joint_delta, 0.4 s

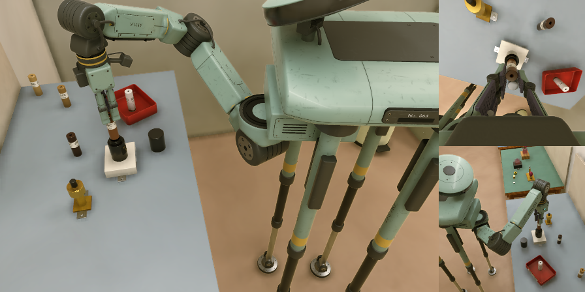R joints 56 116 -57 99 -56 115 -154, 621 10 187, 0 0 -100, 54 -84 0, 22. Torso joints 554. Base. Camera 318 709 767, 2 -71 -70, -100 -3 0

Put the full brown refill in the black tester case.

R503492497512496494503496 B500500500
